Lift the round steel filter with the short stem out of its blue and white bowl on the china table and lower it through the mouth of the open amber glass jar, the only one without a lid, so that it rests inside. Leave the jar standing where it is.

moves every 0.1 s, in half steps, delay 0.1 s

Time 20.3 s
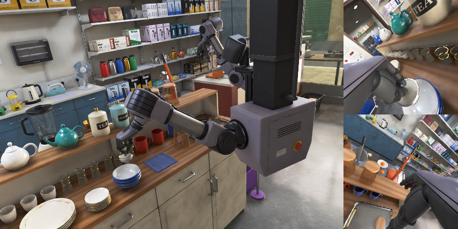C521 R540558630500600500456500590096t515488623i526605624m505606625r484606622l460602603e579574570 L424641516488599490597514521000t514463623i521445626m505456622r488458556l472460550e466561454

B502483493
B502474489
B503465485
B503457482
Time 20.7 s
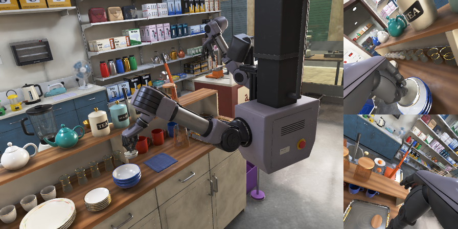C521 R551558636500600500459500591096t515488623i526605624m505606625r484606622l460602603e586574574 L432640524488599490597514519000t514463623i521445626m505456623r488457556l472460550e470562459

B504450479
B504444477
Lt505478491i498521490m500499500 B505438475
B505435473
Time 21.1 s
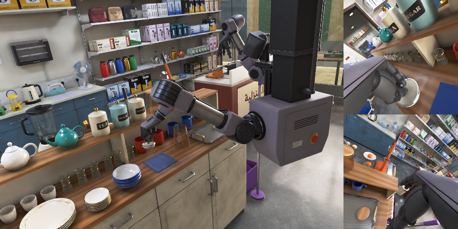C521 R580558649500600500465500594096t515488623i526605624m505606625r484606622l460602603e610574584 L454640545487599491598514513000t514463623i521445626m505456623r488457556l472460550e487561477

B505433472
B505429470
B504430471
B504430471
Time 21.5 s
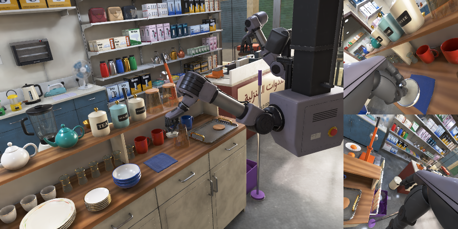C521 R620558663500600500473500596096t515488623i526605624m505606625r484606622l460602603e643574596 L486641571487599492599514504000t514463623i521445626m505456622r488457556l472460550e513561499

Lt505478491m500498501 B505432471
B505435472
B504438474
B504442476
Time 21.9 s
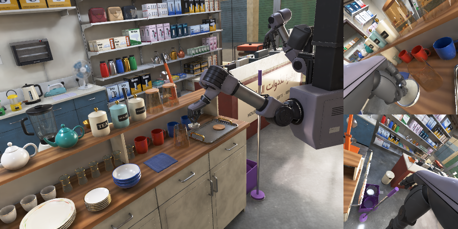C521 R660558674500600500481500598096t515488623i526605624m505606625r484606622l460602603e678574605 L519640593486599493599514496000t515463623i521444626m505455622r488457556l472460550e540561520

L501500498 B504450479
B504458482
B503465485
Lm500498502 B502473489
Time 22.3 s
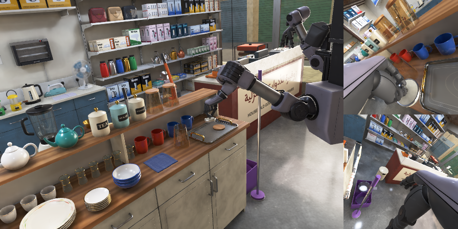C521 R690558680500600500487500599096t515488623i526605624m505606625r484606622l460602603e706574610 L544640607486599494599514490000t515463623i521444626m505455622r488457556l472460550e562561534

B501481492
B501491496
hold
hold
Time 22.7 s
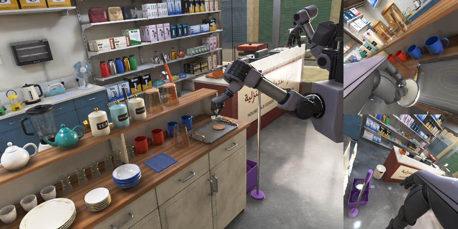C521 R700558681500600500489500599096t515488623i526605624m505606625r484606622l460602603e716574611 L553641611486599494598514488000t515463623i521444626m505455623r488457556l472460550e571561539

hold
hold
hold
Lt506478491i498522490m500497502
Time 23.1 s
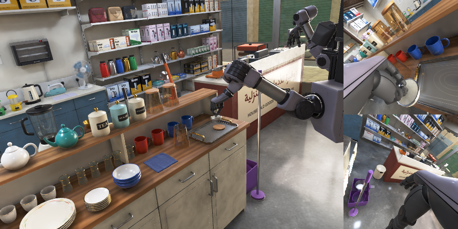C521 R699558681500600500489500599096t515488623i526605624m505606625r484606622l460602603e716574611 L552640611486599494598514488000t515463623i521444626m505455623r488457556l472460550e570562539

hold
hold
L494496499500498500500
L488490497499496502500
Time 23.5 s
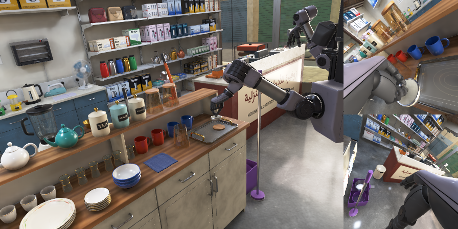C521 R699558681500600500489500599096t515488623i526605624m505606625r484606622l460602603e716574611 L552640611486599494598514488000t515463623i521444626m505455624r488457556l472460550e570562539

L476482495498494504500
L464476492498492508500
L448470489498488510500
L433466487497486512500
